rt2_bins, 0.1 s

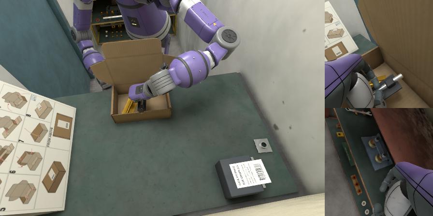R 310 -101 575, 0 -33 -94, 50 82 -28, 16, tips 17 25 106, 17 69 108, 6 44 74, -10 40 66. L 404 187 924, -25 -6 -97, -25 97 1, 0, tips 18 -36 106, 19 -54 108, 7 -45 62, -10 -43 56. Base. Camera 791 442 1557, -49 -20 -85, -34 94 -3

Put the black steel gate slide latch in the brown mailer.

0 128 128 128 128 128 128 213 128 128 128 128 128 128 128 128 128 128 128 128 128 128 116 128 128 128 255 128 128 128 128 128 128 128 128 128 128 128 128 128 128 128
